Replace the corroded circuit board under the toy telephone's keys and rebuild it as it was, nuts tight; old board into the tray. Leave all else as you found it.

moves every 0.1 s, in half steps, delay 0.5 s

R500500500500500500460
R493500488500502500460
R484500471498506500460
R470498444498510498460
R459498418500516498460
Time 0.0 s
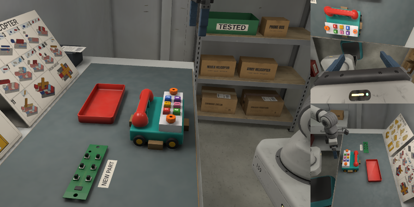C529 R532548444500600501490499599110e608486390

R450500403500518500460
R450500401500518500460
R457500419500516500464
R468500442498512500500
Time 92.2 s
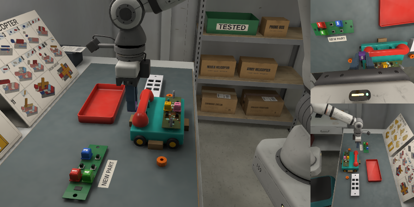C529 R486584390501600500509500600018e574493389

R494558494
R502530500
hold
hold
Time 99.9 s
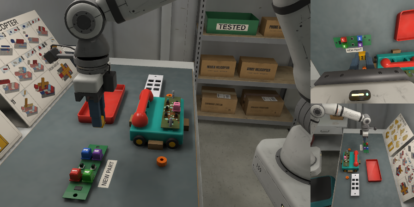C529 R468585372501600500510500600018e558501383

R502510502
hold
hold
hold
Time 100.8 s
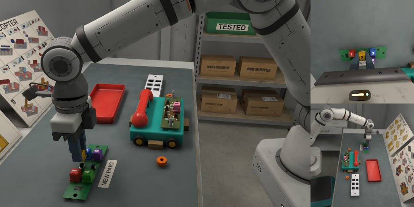C529 R460602364500600500509500600018e545511378

R502526500
R502528500
R502524500
R502522500
R502512500
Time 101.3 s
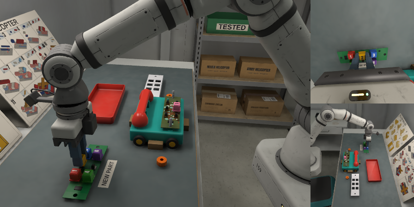C529 R459606364500600500510500599018e544512378

R502504500
R502502500
hold
hold
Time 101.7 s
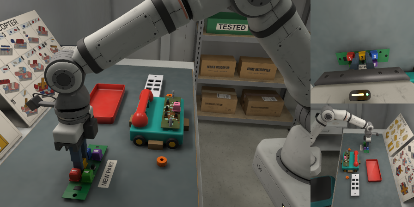C529 R460608364499600500510500599018e543512378

R500502500500500500510
R500502500500500500508
hold
hold
R500488500
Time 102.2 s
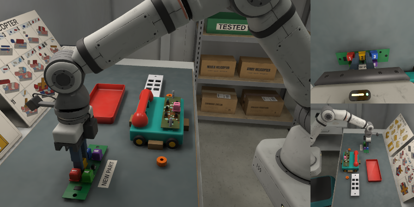C529 R460608364500600500510500599018e543512378

R500468500
R502436502
R506408506
R525404520
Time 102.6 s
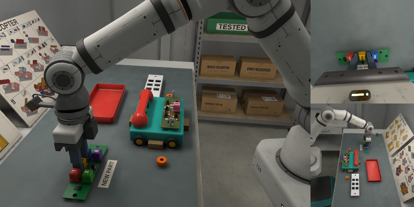C529 R460608364500600500510500599026e543512378

R553424545
R576452565
R587478575
R591494576
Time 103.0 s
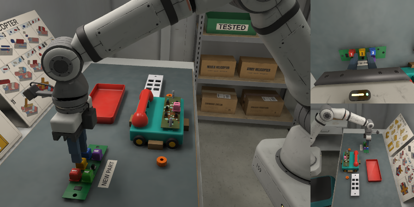C529 R460599365500600500510500599026e545510378

R593498576
R593498578502498498500
R593498578
R593500578
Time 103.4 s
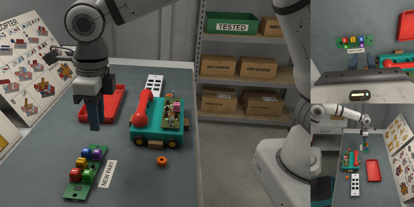C529 R472585375499600500510501599026e558501383

R593500578
R591502576500500500500
R587508573
R566520554
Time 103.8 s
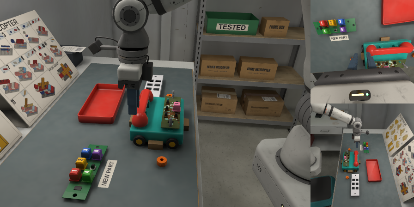C529 R494585393500600500509500600026e580491389

R534538528
R509548509
R500544502
R500530500
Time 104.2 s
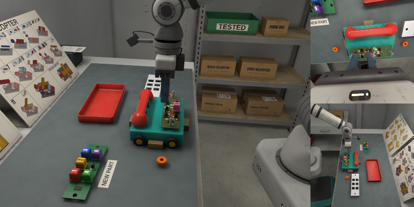C529 R511585407499600500509501600026e592488391

R500514500
hold
hold
hold
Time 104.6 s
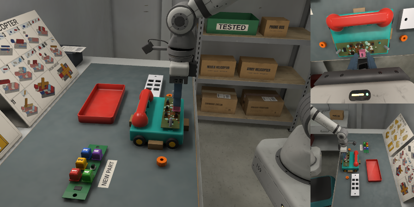C529 R518594413500600500509500600026e594488392

R500498500500500500486
hold
R500500500
hold
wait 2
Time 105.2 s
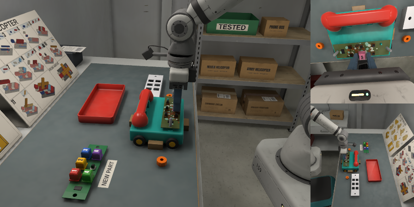C529 R518596413500600500509500600026e593488393

R500500500500500500492
R502500500
R504498500
R502496500
R500492500
R500488500
R502484500
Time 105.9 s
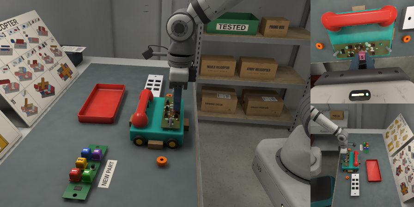C529 R518596413500600500509500600018e593488393

R500484500
R500486500
hold
hold
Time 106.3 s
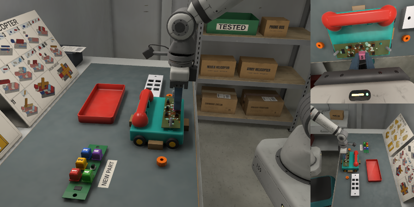C529 R518595413500600500509500600018e594488392

hold
R498478498
R489458491
R462460464
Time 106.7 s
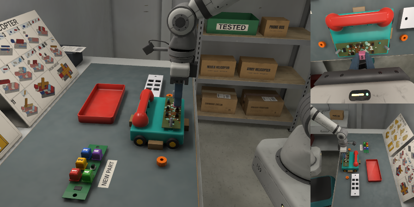C529 R519592413500600500509500600018e596487392

R432476436
R413490419
R410496414
R410500414
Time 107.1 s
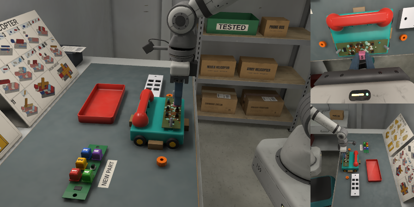C529 R518591413500600500509500600018e597487392

R410502414
R408502414
R408502414500502500500
R408506414
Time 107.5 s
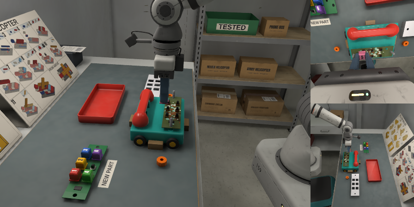C529 R504584399500600501509499600018e586489390

R415518419
R432548436
R453576455
R477576477
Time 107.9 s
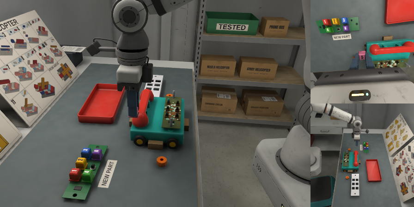C529 R487584383500600500509500600018e573493387

R494556494
R500528502
R502510502
hold
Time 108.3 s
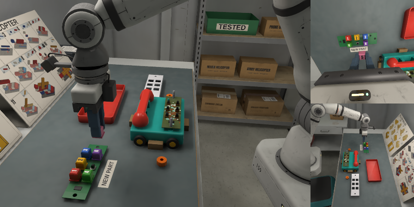C529 R470589367501600501510499599018e556502380

hold
R500500500
hold
R500506500
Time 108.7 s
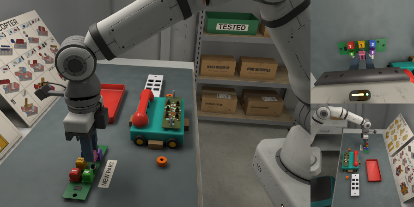C529 R466601364500600500510500599018e550507378

R500518500
R500526500
R500528500
R502528502
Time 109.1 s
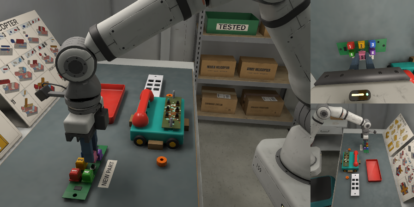C529 R466601364500600500510500599018e550507378

R502536502
R502542502
hold
R500514500
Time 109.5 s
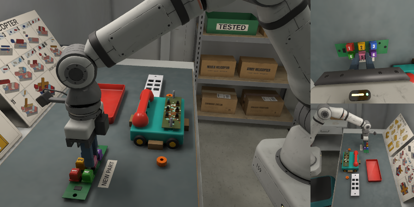C529 R466605364500600500510500599018e549508378

R500504500
R500500500
R500498500
hold
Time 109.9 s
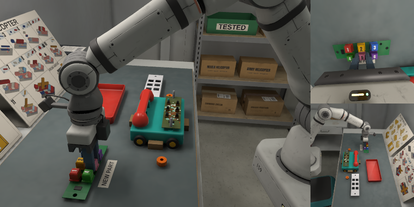C529 R466608364499600500510500599019e548508378

hold
hold
R500500500500500500510
R500500500500500500508
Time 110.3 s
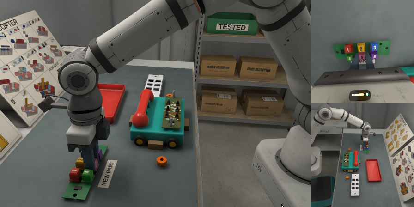C529 R466608364500600500510500599018e548508378

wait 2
R500496500
R500484500
R500470500
R500464500
R500468500
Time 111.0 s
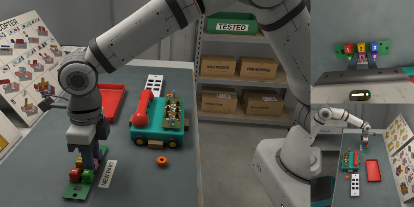C529 R466608364500600500510500599026e548508378

R500480500
hold
hold
hold
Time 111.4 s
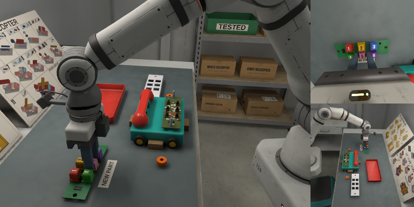C529 R466605364500600500510500599026e549508378

R500480500500492500536
R504456504498478500500
R521434521498456500500
R541426541500438500500
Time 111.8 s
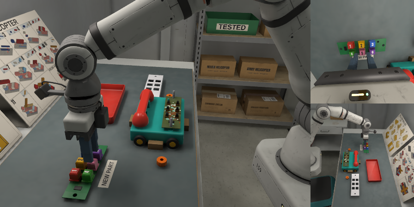C529 R466600364500600500510500599026e550506378

R562446564500430500500
R577476581500432500500
R586494589500436500500
R588498589500438500500
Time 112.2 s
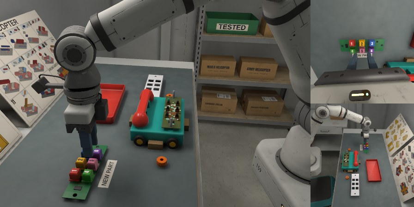C529 R467595364500600500499500600034e552505378

R588500589500438500500
R588500589500438500500
R588498589500438500500
R586502587502436498500
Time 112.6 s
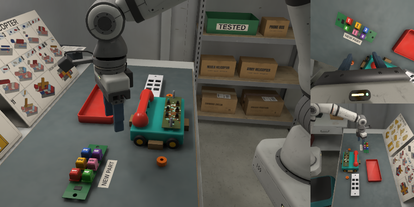C529 R481586379500600500452500588062e566497384

R575518579502436498500
R560536564500438500500
R535548538500456500500
R515550515502476500500
